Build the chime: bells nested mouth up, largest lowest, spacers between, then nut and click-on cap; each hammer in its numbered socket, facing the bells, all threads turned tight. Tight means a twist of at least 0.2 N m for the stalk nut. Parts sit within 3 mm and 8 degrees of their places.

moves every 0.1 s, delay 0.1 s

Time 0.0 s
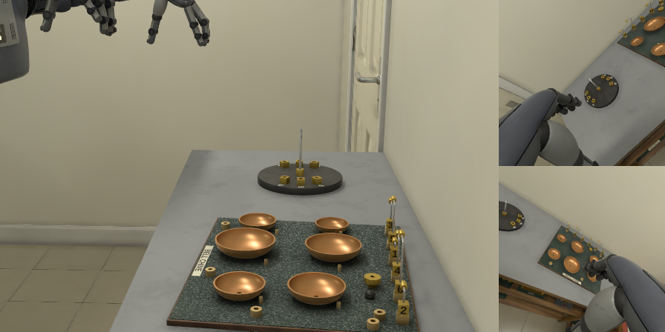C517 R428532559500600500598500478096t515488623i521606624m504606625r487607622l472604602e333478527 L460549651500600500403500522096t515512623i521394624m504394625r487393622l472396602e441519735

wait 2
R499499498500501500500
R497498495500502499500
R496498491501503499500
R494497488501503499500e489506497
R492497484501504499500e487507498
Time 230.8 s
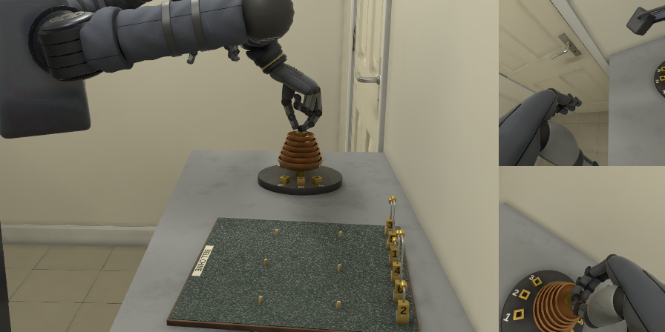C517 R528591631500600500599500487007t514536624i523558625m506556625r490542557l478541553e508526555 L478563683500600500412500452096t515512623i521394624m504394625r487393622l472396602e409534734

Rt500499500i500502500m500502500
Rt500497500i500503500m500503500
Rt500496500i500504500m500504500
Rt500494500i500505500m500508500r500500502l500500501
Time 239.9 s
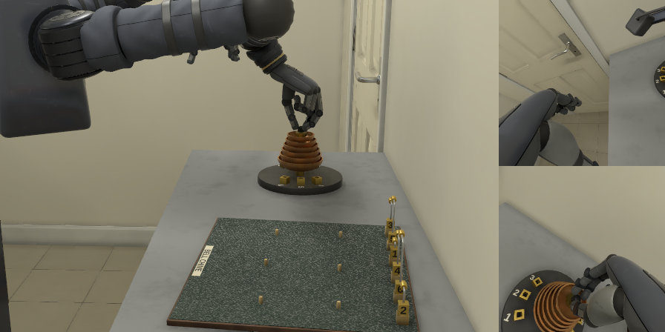C517 R528591631500600500599500487005t515536624i524556626m506556625r490541560l478540554e508526555 L478563683500600500412500452096t515512623i521394624m504394625r487393622l472396602e409534734

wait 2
Rt500504499i499499499m500499500
Rt500498500i500505500m500505500r500500502l501500502
Rt500488500i502516501m500513500r500499505l501498503
Rt500483501i501517501m500517501r500499503l501499505
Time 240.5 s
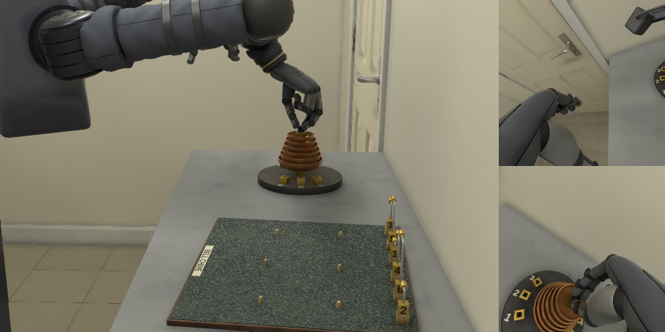C517 R528591631500600500599500487005t515537624i523556625m506557625r490542559l478540554e508526555 L478563683500600500412500452096t515512623i521394624m504394625r487393622l472396602e409534734

Ri500514500r500500502
Rt500492500m500506500r500500502l500500503
R500500500
Rr500500502
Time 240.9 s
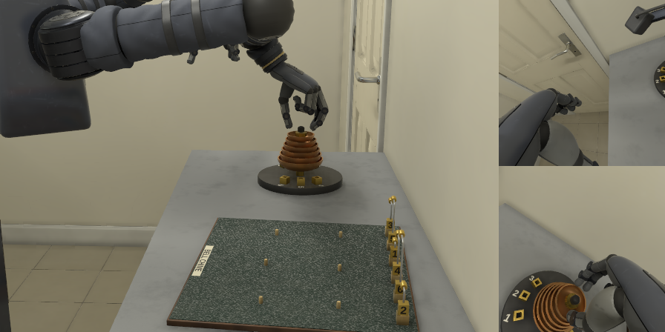C517 R528591631500600500599500487038t515520625i524574626m506574626r490541564l479539559e508526555 L478563683500600500412500452096t515512623i521394624m504394625r487393622l472396602e409534734

Rr500500502
hold
R500497500
R500489500
R500482500
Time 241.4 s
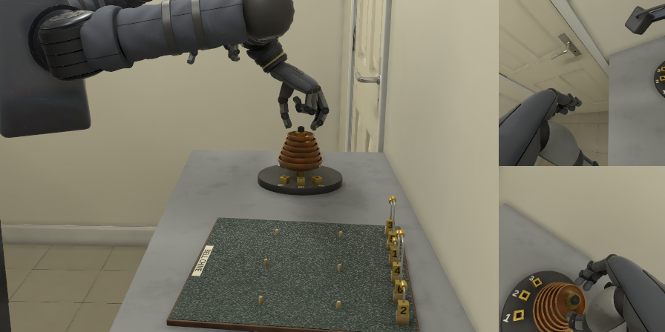C517 R528591631500600500599500487040t515519624i524575626m506574625r490541566l479539560e508526555 L478563683500600500412500452096t515512623i521394624m504394625r487393622l472396602e409534734

R499479500
R499483499
R500490500
R500497500
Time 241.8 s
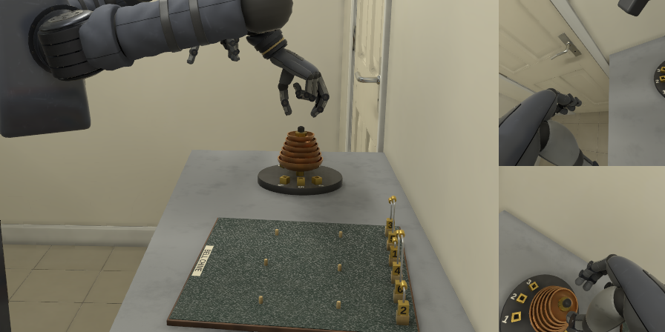C517 R528583631500600500599500487040t515519624i524575626m506574625r490541566l479539560e507523554 L478563683500600500412500452096t515512623i521394624m504394625r487393622l472396602e409534734

hold
hold
hold
Li499500500m500510500r500504501
Li497500500m500534493r500524499l501512505
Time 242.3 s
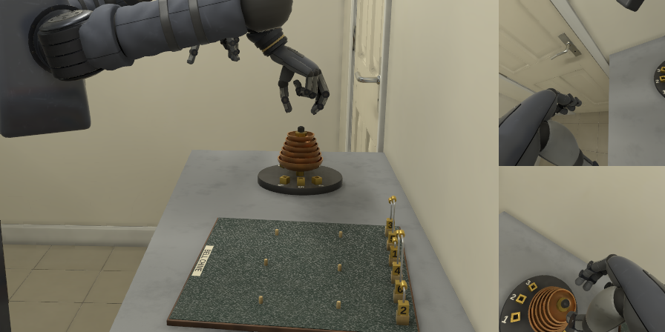C517 R528582631500600500599500487040t515519624i524575626m506574625r490541566l479539560e507522554 L478563683500600500412500452096t515512623i521394624m504394625r487393622l472396602e409534734

Li495500500m501554471r501557481l504543504
Li495500500m502547457r502558455l507562480
Lm502524463r503535451l505548455
Lr501509469l502519458
